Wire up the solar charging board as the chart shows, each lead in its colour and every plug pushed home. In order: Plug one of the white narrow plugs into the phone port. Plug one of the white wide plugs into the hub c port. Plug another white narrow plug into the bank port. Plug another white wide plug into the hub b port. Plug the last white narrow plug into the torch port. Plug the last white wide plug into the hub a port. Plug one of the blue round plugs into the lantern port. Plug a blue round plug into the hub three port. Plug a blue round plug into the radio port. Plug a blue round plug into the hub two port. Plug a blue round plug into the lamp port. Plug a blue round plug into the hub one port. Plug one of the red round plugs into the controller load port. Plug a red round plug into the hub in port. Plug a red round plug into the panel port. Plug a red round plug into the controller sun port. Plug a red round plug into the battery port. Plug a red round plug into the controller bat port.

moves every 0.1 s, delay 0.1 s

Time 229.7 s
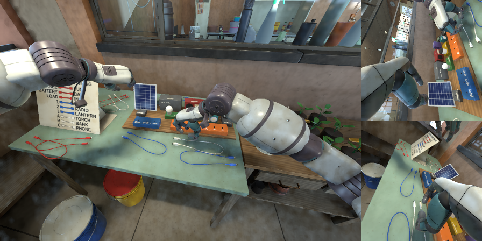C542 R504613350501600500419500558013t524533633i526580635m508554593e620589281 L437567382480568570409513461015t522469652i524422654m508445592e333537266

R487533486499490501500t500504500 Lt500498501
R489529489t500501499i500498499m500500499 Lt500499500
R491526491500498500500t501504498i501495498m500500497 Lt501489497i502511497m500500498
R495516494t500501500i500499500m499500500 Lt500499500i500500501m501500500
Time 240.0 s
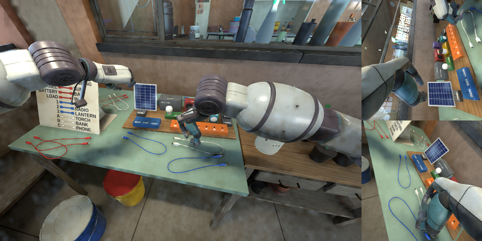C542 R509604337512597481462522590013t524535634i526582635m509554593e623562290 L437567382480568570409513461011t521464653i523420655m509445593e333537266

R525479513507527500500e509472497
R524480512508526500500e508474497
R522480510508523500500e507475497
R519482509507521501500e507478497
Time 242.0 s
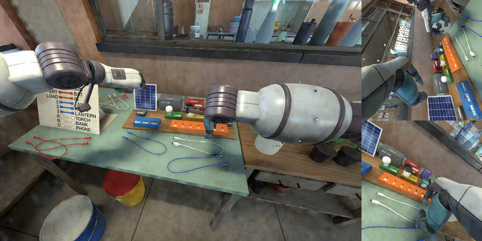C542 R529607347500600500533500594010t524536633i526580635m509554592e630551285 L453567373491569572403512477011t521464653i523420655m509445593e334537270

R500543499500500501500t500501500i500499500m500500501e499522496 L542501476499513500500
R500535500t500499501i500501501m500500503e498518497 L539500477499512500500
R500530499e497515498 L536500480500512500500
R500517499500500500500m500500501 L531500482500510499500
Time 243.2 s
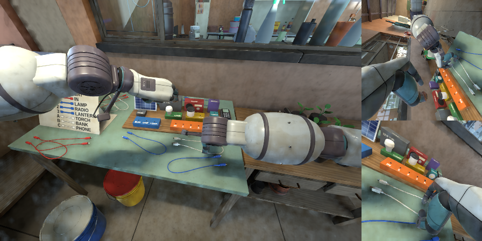C542 R529629347500600500534500594009t524537633i526579635m509554593e630563284 L485567354516569570401512510011t521464653i523420655m509445593e343536285

R499506501501501500500
R497513502
R496519502501502499500
R497520502501502499500
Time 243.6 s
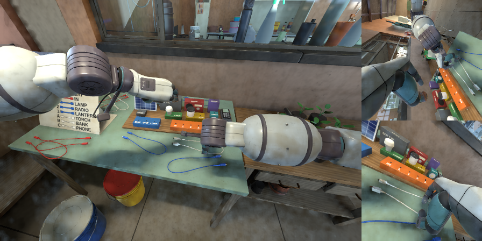C542 R529631348500600500534500594009t524537633i526579635m509554593e629564284 L485567354516569570401512510011t521464653i523420655m509445593e343536285

R498519501
R499517501501501500500e497507501
R499514501 Le499496499
R499512500
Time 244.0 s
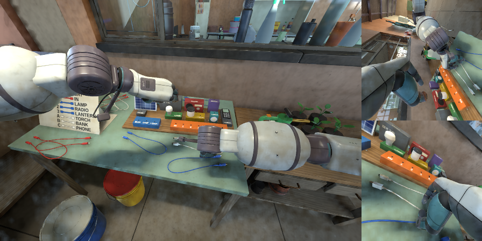C542 R528639348501600501536499593009t524537633i526579635m509554593e626569285 L485567354516569570401512510011t521464653i523420655m509445593e343535285

R499509500
R500508499
hold
hold
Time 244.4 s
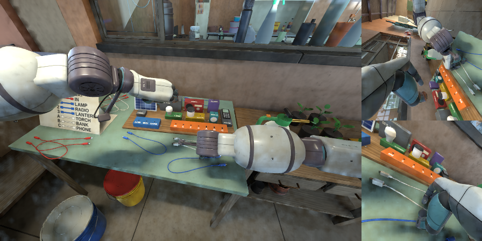C542 R527643349501600502537498593009t524537633i526578635m509554593e626571285 L485567354516569570401512510011t521464653i523420655m509445593e343535285

R500505500t500502500i500499500
R500508500t500505500i500496500
R500508499501500500500i500496501
hold
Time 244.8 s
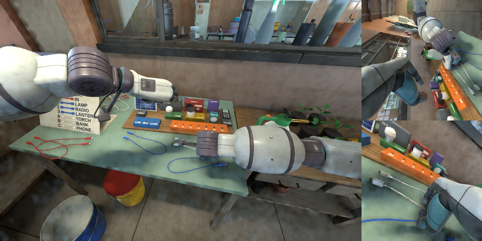C542 R527644349501600502537498593006t524539632i527576634m509554593e626571285 L485567354516569571401512510011t521464653i523420655m509445593e343535285

R501507500i500497501
R501507501500500499500i500496501
Rt500502501
Rt500502501i500497501
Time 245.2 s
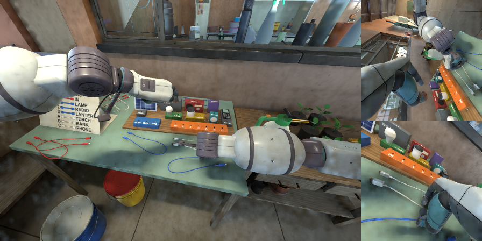C542 R527644349501600504537496593001t524542632i527572634m509554593e626572285 L485567354516569571401512510011t521464653i523420655m509445593e343535285

Rt500503501i500497501
Ri500497501
Rt500503501i500497501
Rt500503501i500497501
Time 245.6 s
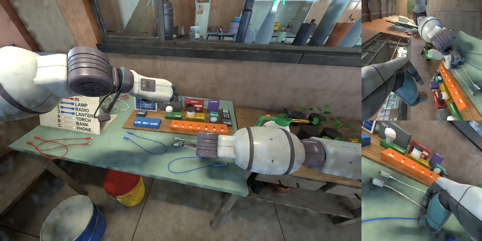C542 R527644349501600504537496593000t524544632i528568634m509554593e626572285 L485567354516569571401512510011t521464653i523420655m509445593e343535285

R501505500i500497501
R501503499t500503501i500497501
R501501500t500503501i500497501
R501498500t500504500i500497500
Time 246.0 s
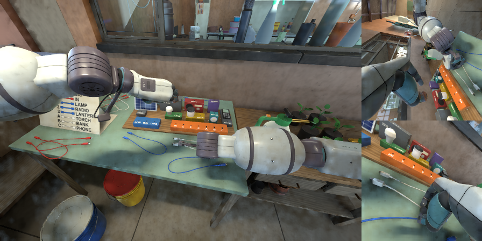C542 R527644349501600504537496593000t524547633i528565634m509554593e626572285 L485567354516569570401512510011t521464653i523420655m509445593e343535285

R501496500t500504500i500497500
R500492500t501505500
R500488500t501502499i501499499
R500484500t501504497i501496497m500500498e502490503
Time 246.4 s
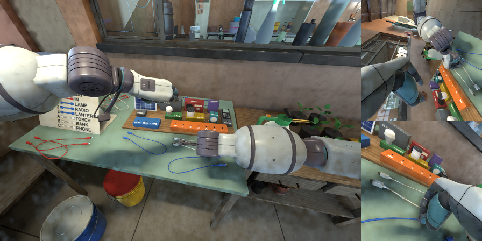C542 R527640349501600504537496593000t523548635i528565636m509554593e626570285 L485567354516569570401512510011t521464653i523420655m509445593e343535285

R500480500t501505497i501495497m500499496e502488503 L500500500
R500479500e502488503
R500485500m500500496
Rm500500496
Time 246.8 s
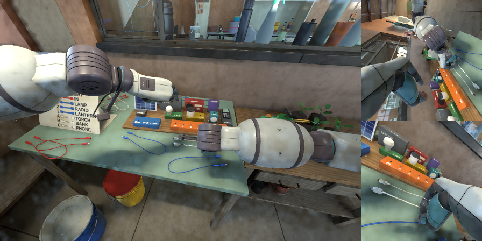C542 R528633348501600504537496593000t524548634i528564636m509553589e627566285 L485567354516569570401512510011t521464653i523420655m509445593e343535285

Ri501495497m500500496
Rm500500496
R500498500m500500496
R500486500m500500496
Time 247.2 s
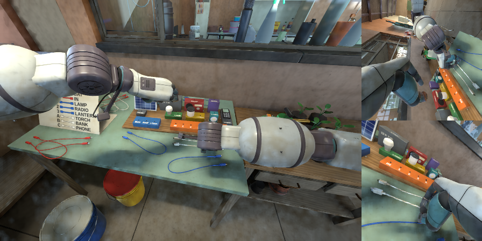C542 R528632348501600503537496593000t524548634i528564636m509554584e627565286 L485567354516569570401512510011t521464653i523420655m509445593e343535285

R500472501m500501497
R500459501e502479503
R500453500m500501499e502474504
R500447501501499499500m500501499e503471504
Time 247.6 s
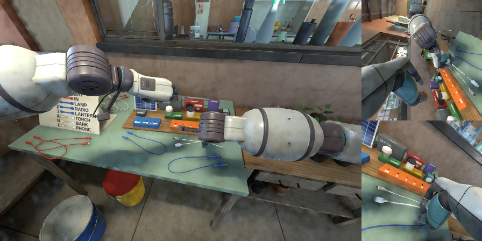C542 R528620348501600504537496593000t524548634i528564636m509555580e628561286 L485567354516569570401512510011t521464653i523420655m509445593e343535285

R500446501502498499500e502472503
R501444502502497499500e504471501
R502444503503497499500e505471499
R504446504503497499500e504471498
